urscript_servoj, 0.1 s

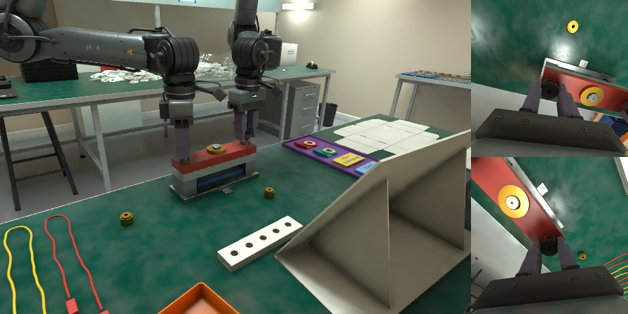R joints -12 21 -56 116 55 -92 120, 216 -98 908, 0 0 -100, 90 -44 0, 33. L joints -23 9 -23 116 -52 -92 -97, 212 94 907, 0 0 -100, 12 -99 0, 33. Torso joints 617. Base. Camera 788 -382 1179, -72 55 -42, 60 80 3
servoj([-0.2057, 0.3747, -0.9796, 2.0168, 0.9532, -1.6078, 2.1016]) # right
rq_move(166) # right
servoj([-0.4018, 0.1567, -0.3989, 2.0209, -0.9013, -1.5988, -1.6941]) # left
rq_move(167) # left
set_torso([0.617])
set_base([0.000, 0.000, 0.0000])

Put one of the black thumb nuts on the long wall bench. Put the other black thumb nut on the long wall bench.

servoj([-0.2540, 0.3682, -0.9054, 2.0329, 0.7662, -1.5961, 1.7489]) # right
rq_move(255) # right
servoj([-0.4045, 0.2012, -0.4570, 2.0364, -0.7043, -1.5901, -1.3499]) # left
rq_move(254) # left
set_base([0.000, 0.000, -0.0002])
